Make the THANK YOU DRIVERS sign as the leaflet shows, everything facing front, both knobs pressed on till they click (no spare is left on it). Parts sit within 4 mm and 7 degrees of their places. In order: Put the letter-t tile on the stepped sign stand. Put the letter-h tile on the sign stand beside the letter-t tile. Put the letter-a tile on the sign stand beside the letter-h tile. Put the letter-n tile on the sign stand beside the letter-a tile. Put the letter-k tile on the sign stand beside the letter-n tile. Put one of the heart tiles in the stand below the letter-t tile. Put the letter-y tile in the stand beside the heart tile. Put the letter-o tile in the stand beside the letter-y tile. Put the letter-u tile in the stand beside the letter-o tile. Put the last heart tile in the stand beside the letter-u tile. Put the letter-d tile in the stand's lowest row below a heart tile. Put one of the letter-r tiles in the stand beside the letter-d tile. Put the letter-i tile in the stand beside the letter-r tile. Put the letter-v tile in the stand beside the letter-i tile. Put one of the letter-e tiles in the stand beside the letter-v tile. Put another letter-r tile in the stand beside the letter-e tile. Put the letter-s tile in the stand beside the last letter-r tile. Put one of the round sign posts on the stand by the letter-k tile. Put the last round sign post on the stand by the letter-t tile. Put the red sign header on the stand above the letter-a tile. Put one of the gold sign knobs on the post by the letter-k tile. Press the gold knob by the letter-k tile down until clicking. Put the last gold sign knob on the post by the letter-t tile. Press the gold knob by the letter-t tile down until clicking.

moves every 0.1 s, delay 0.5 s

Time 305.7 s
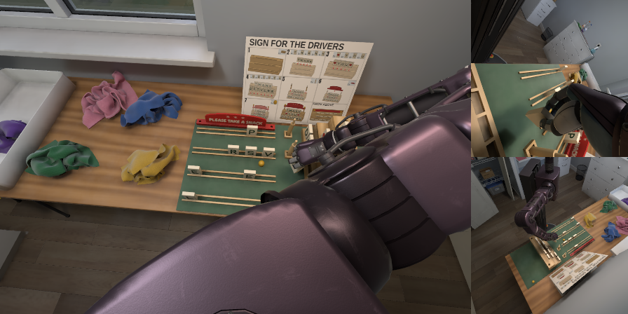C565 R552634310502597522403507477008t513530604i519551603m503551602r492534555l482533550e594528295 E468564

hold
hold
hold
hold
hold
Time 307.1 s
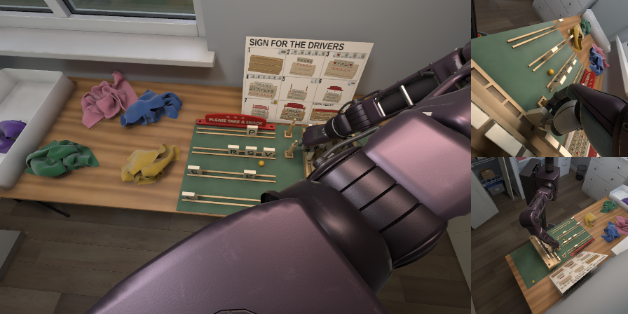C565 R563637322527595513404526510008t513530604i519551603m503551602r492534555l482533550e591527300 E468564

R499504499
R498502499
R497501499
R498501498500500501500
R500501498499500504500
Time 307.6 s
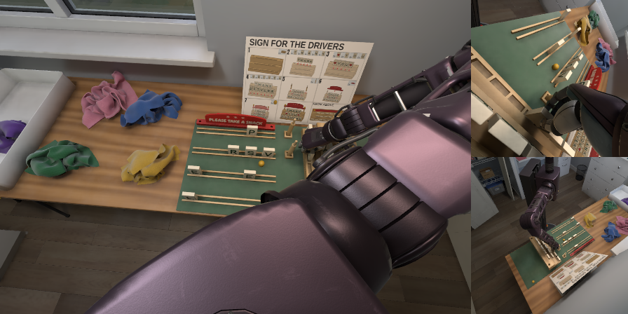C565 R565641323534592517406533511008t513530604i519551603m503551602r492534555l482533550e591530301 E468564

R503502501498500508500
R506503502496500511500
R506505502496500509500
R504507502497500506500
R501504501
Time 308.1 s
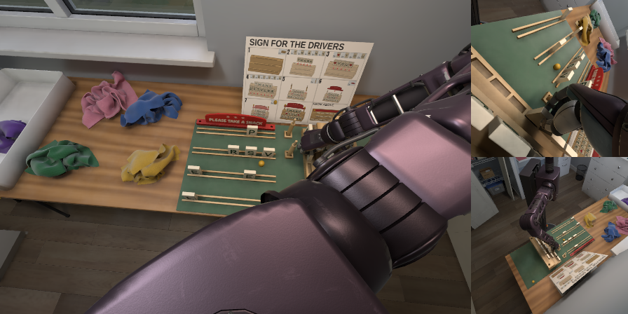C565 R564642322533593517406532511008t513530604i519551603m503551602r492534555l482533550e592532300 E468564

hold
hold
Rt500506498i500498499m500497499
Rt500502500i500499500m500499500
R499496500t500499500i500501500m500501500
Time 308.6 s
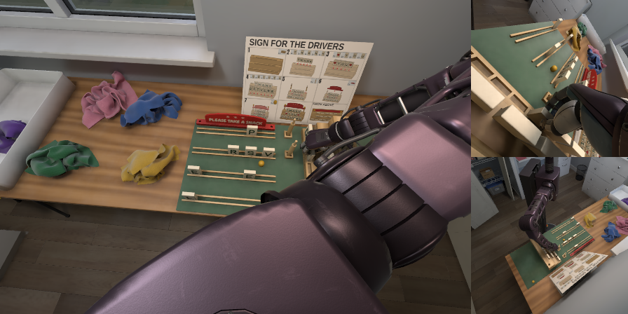C565 R566645323520597512402519510008t512530604i519551603m503551602r492534555l482533550e593535299 E468564

R499491500t500497500i500503500m500503500
R499481500t500496499i500504500m500504500
R497473499500500501500
R490470498502497504500t500493500i500503501m501502501
R480472496504494508500i501501502m501502502
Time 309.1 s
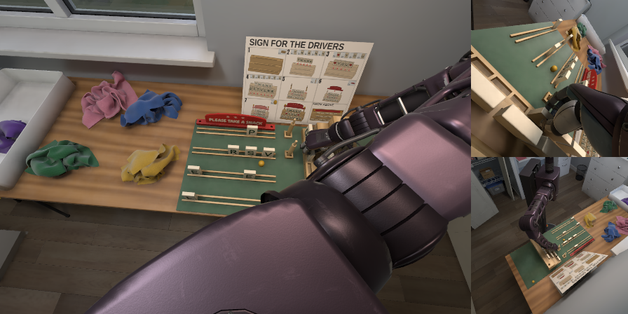C565 R566645323520597512402519510010t512529605i519551603m503551602r492534555l482533550e593535299 E468564

R465481493507489513500i501502502m502502502
R453491491509484518500m501502502
R442501490509479523500t501499500m501502501
R438507490509476525500i500501500
R436509491508474526500
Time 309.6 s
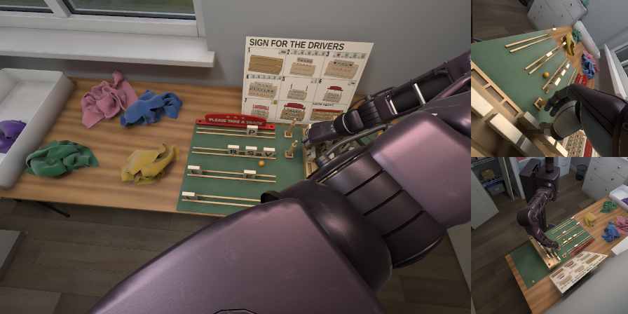C565 R564633323516598514401515507020t512523604i519556603m503555603r492534555l482533550e592526297 E468564

R439509493506474524500
R452508496502473516500
R468507500500473507500
R488507505500472496500
R503506510502472487500
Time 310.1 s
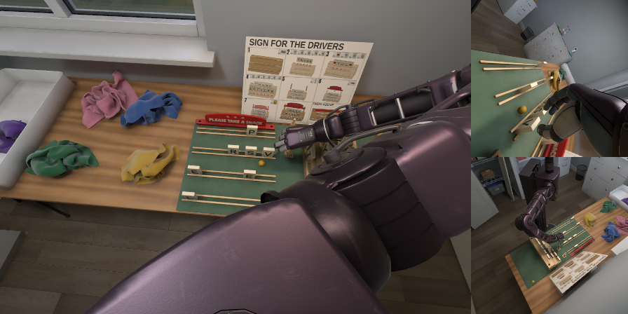C565 R535631319471592527406479472025t513520604i520558605m505558605r492534555l482533550e596536295 E468564

R512505513505472482500e486508515
R516505513507471480500e484508516
R517505513510470480500
R517506511512471481500
R514506510512475485500
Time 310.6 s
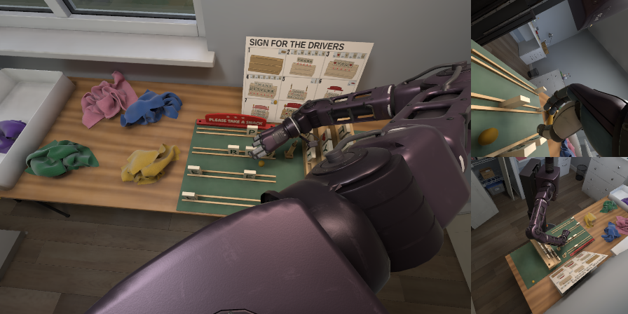C565 R517634318447584509433465434026t513520604i520558605m505558605r492534555l482533550e591558303 E468564

R511507507511480489500
R507507504508487494500
R503505501504493497500
hold
R500501499501499499500
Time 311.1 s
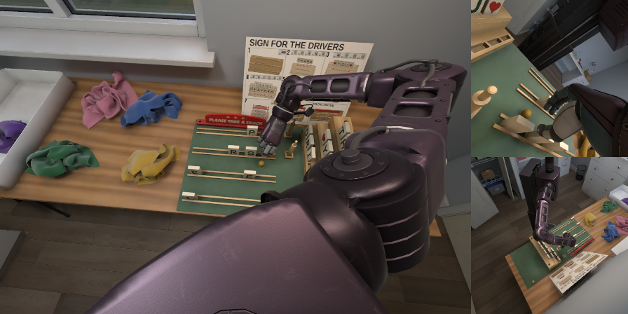C565 R526638324475597502469494405026t513520604i520558605m505558605r492534555l482533550e584563310 E468564

hold
R499499499500500500500
R499500499
R499503499
R500507498499501500500
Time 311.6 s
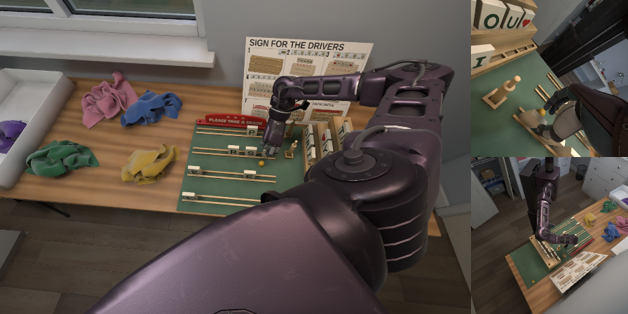C565 R529641327485599509490507401026t513520604i520558605m505558605r492534555l482533550e581565312 E468564

R500511498
R500514499
R499512499
R499508499
R499504499
hold
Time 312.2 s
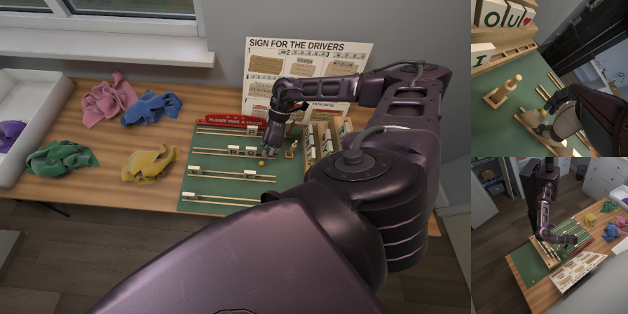C565 R530643326485599508490507401026t513520604i520558605m505558605r492534555l482533550e581565312 E468564

hold
hold
Rt499502501i499498500m499498500
Rt500505500i499496499m499496499
Rt500506500i499496499
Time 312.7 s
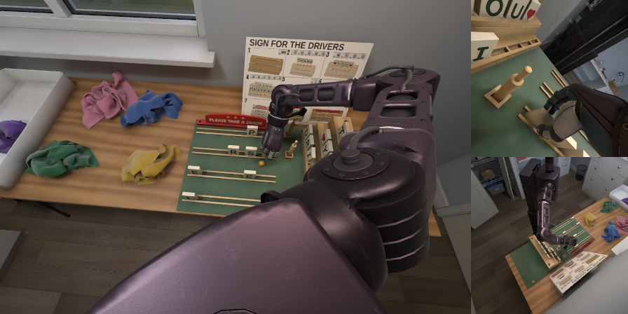C565 R530648326485599508490507401026t513520604i520558605m505558605r492534555l482533550e579568313 E468564

Rt501508499i500496499m499496499
Rt501507499i500496499m499496498
Rt501507499i500496499m499496499
Rt501507499i499496499m500496499
Rt500508498i499496499m500496498
hold
Rt499508497
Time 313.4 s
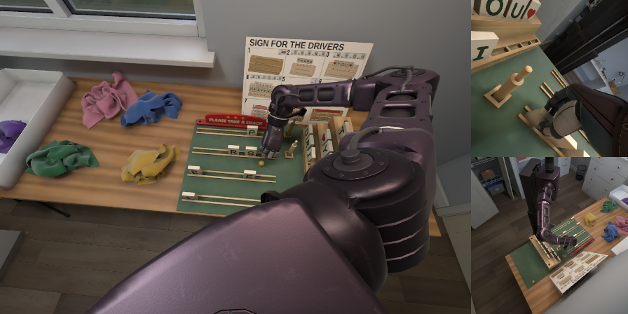C565 R530648326485599508490507401016t513526604i519554604m504554604r492534555l482533550e579568313 E468564

hold
Rm501497499
R499499499t500508498
R499496500
R500491499500501501500
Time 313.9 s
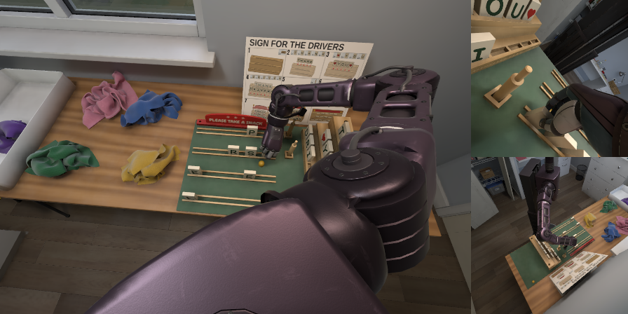C565 R530648326485599508490507401009t513530604i518551603m503551603r492534555l482533550e579568313 E468564

R500486497499503501500
R502482494499506502500
R504482488497512504500
R507485480496519507500
R509491472495526511500
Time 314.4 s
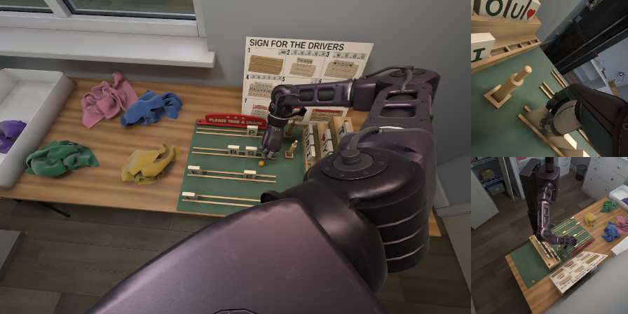C565 R529648326485599508490507401009t513531604i518552604m504552603r492534555l482533550e579568313 E468564

R511496467495532514500
R512499465497534515500
R512499467500534514500
R516498473502535508500
R522497481503536501500e515477471
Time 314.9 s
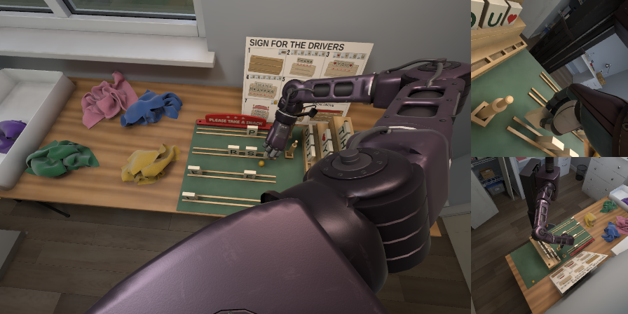C565 R531640321480598508472502404008t513531604i518552604m504552603r492534555l482533550e587560308 E468564

R528495492501536491500
R531492503497536484500
R533491511493535480500
R532493516490532478500
R527498515490524482500
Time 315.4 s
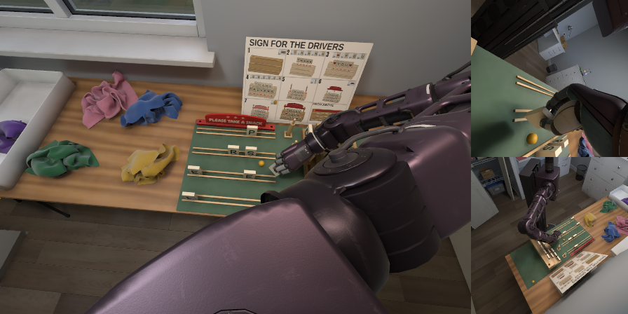C565 R537638305466592522424487437008t513531604i518552604m504552603r492534555l482533550e597543296 E468564

R519503513492517487500
R511506508496510492500
R504507503498504496500
R500504500500501499500
hold
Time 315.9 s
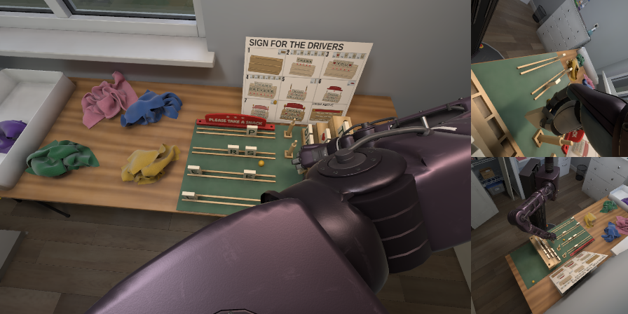C565 R555635307510597524401512495008t513531604i518552604m504552603r492534555l482533550e599530286 E468564

hold
hold
R501504501501500500500
R504508501503500500500
R505510501504500500500
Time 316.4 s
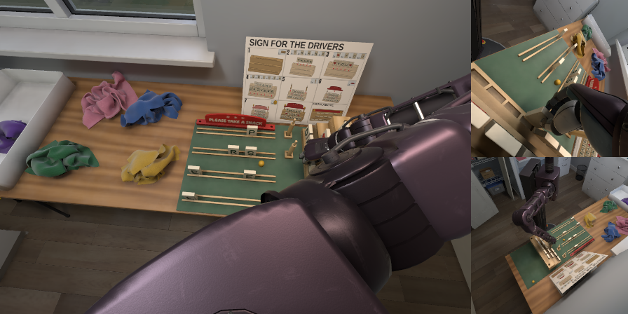C565 R562637310526596513404525510008t513531604i518552604m504552603r492534555l482533550e596529291 E468564

R504509501503500500500
R501507501
R499504500
R498502499
R497501498
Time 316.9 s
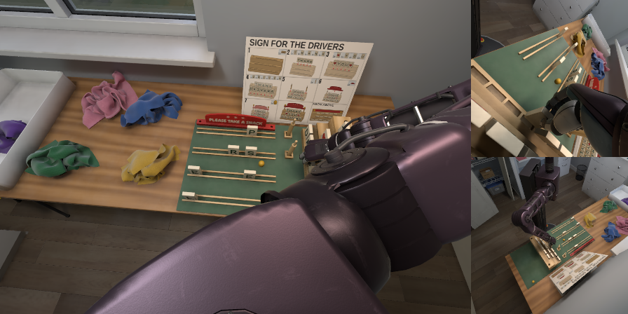C565 R563639311526595515404525511008t513531604i518552604m504552603r492534555l482533550e598531290 E468564

R497501498500500502500
R499501499500500504500
R504502501498500507500
R507504502496500510500
R506506503496500509500
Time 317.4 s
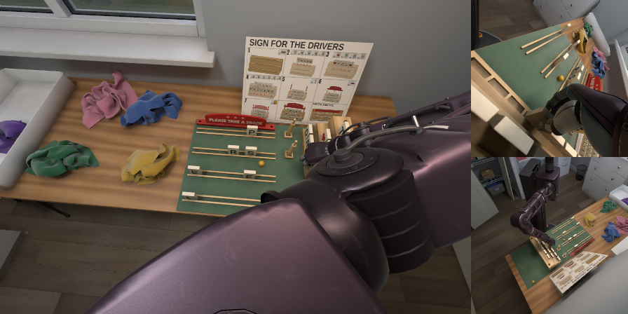C565 R564642311526595518404524511008t513531604i518552604m504552603r492534555l482533550e599535288 E468564

R503507503497500505500
hold
R499501500
hold
hold
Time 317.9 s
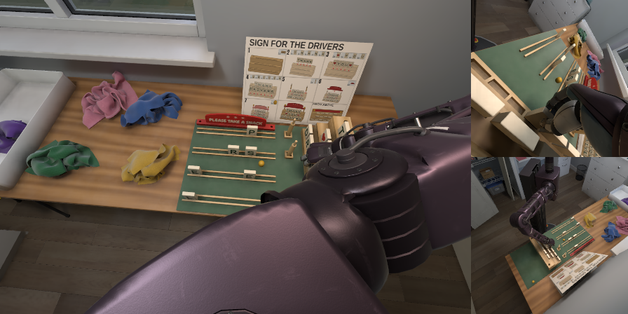C565 R565643311516597515402515511008t512531604i518552604m504552603r492534555l482533550e600536287 E468564

R499500500t500504499i500498499m500498499
R499499500t501500500i500499500m500499500
R499496500t500498500i500502500m500502500
R498491499500499500500t500496499i500504500m500505500
R492487497501496503500t500491500i500507501m500507501
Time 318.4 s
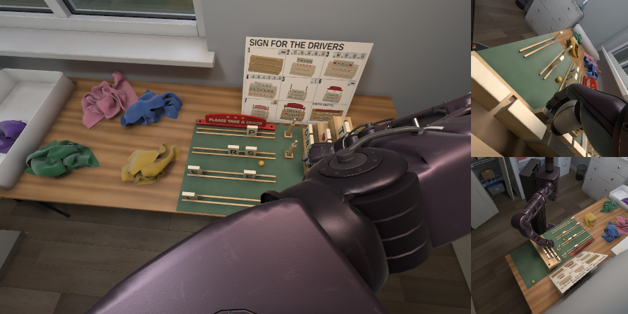C565 R565645311512599512401511510008t512531604i518552604m504552603r492534555l482533550e600538288 E468564

R483484495502491506500t500491500i501507501
R469486491504482511500t500494500i501503501m501502501
R455491487505473516500i501500501m501500501
R444497485505466520500m501500501
R440501484503462521500
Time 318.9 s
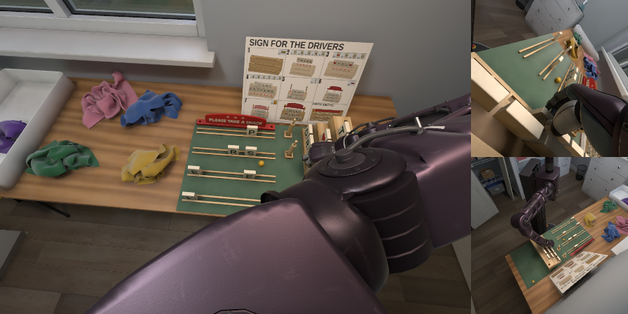C565 R565644311512598513401511510013t512528604i518553604m504554603r492534555l482533550e600536288 E468564

R442502488500461516500
R447502492498461509500
R457502497500463498500
R466501501505465490500
R471501504510466486500
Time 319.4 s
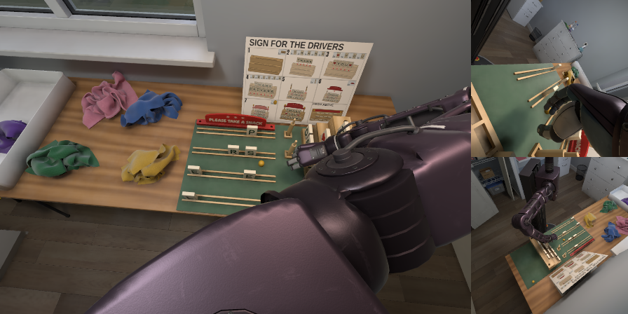C565 R546638307483597519405489472026t512520604i519559605m505558605r492534555l482533550e599538291 E468564

R475501506513468485500
R479503506513472487500e470522524
R483504504511478491500
R489504502507485495500
R495504500504492497500
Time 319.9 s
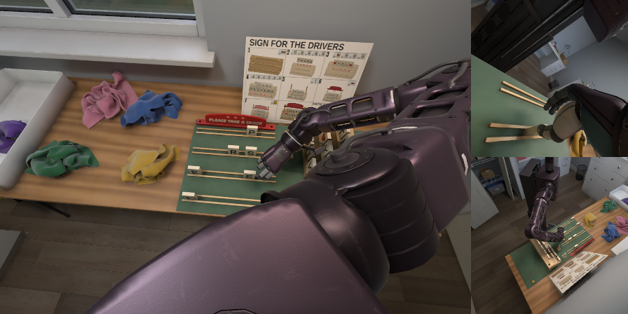C565 R522639302465594500441478422026t512520604i519558605m505559605r492534555l482533550e590558304 E468564

R498503499502497499500
hold
hold
hold
hold
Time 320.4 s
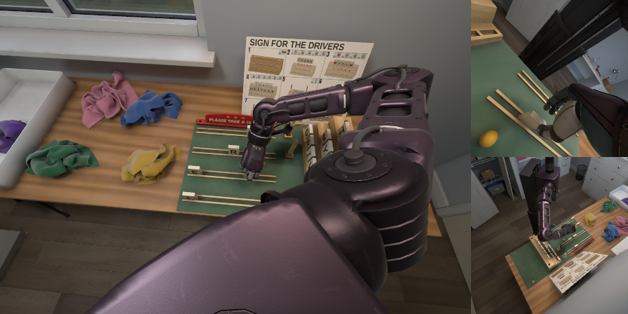C565 R512641305485599507487505401026t512520604i519558605m505559605r492534555l482533550e577569314 E468564

hold
R500499499
hold
R500500499
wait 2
R500503500
R500508499
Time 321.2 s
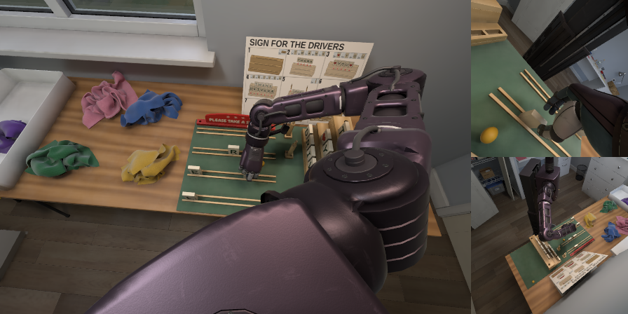C565 R511641305485599509490507401026t512520604i519558605m505559605r492534555l482533550e576570315 E468564

R499512499
R499513499
R499511499
R499508499
R500505500
hold
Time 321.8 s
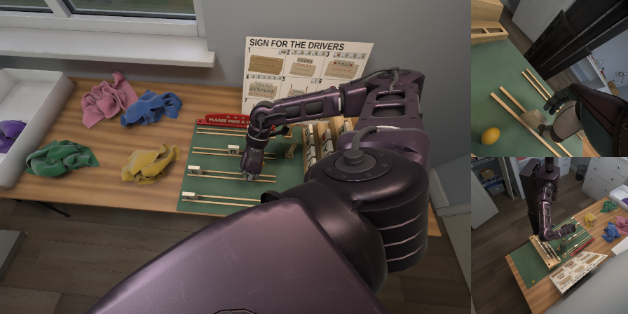C565 R512644305485599509490507401026t512520604i519558605m505559605r492534555l482533550e576570315 E468564

hold
R499499499
Rt501504500i499498500m499498500
Rt500505500i499496499m499496498
Rt500505500i500496499m499496499
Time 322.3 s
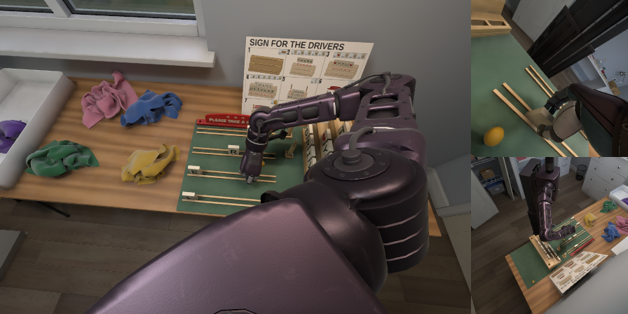C565 R512648305485599509490507401026t512520604i519558605m505559605r492534555l482533550e575573315 E468564

Rt500505500i500496499m499496499
Rt501506500i500496499m499496499
Rt501506499i499496498m500496498
Rt501506499i499496499m500496498
Rt501507498i500496498m500496498
Rt500508498m500496498
hold
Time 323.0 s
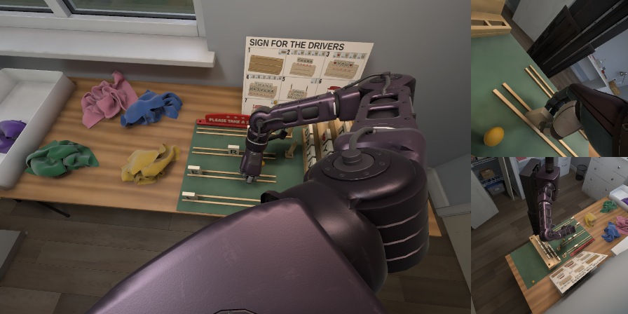C565 R512648305485599509490507401016t513526604i519554604m504554604r492534555l482533550e575573315 E468564

Rt499508498m500496498
hold
hold
R499496499
R500492499500501500500
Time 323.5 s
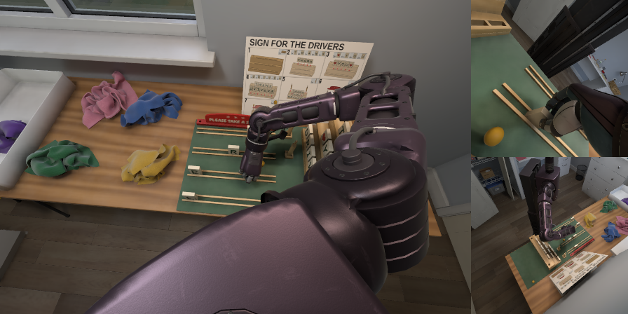C565 R512648305485599509490507401009t513530604i519551603m503551602r492534555l482533550e575573315 E468564

R502486499500503499500
R505482498501505499500
R512482496502512497500
R522487494503521494500
R532496493503530492500
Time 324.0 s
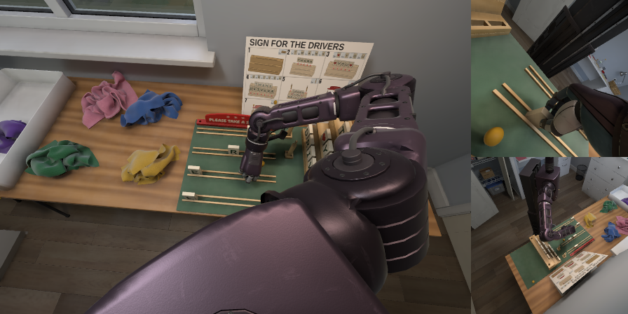C565 R512648305485599509490507401008t513530604i519551603m503551602r492534555l482533550e575573315 E468564

R538502492503536490500
R541505491502538489500
R541504492502539490500
R543500494502540494500
R542494495504540497500
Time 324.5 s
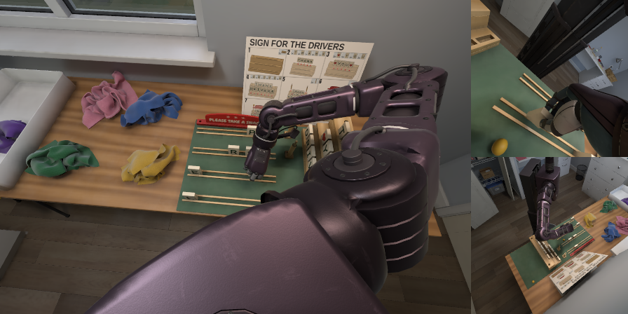C565 R517640304492599514472511405008t512530604i519551603m503550602r492534555l482533550e582565311 E468564

R542490496507539499500e516457467
R539488497509537501500
R531490498509530502500
R523494498507523501500e515494456
R513500499504515500500e511506467
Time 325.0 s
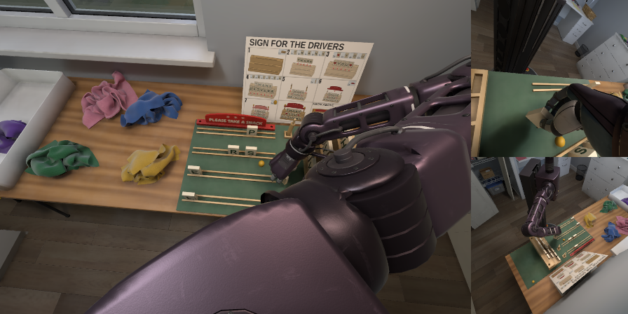C565 R540641300519597513420523444008t512530604i519551603m503550602r492534555l482533550e595548298 E468564

R506503499502507500500e506507482
R502502500500502499500
R499501500
hold
R498500500500500500500
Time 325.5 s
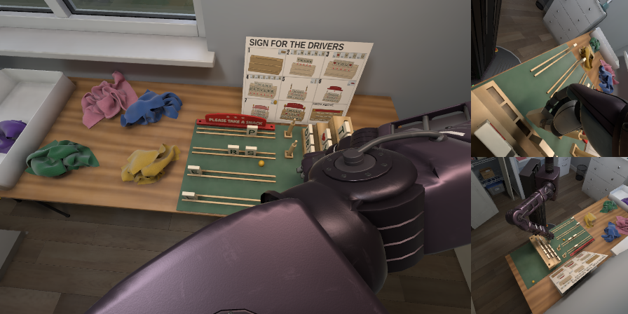C565 R559637299526596513403526503008t512530604i519551603m503550602r492534555l482533550e603533278 E468564

R499500500
R500504500501500498500
R501508501501500496500
R502509502502500496500e503513494
R502509501501500496500e503514493
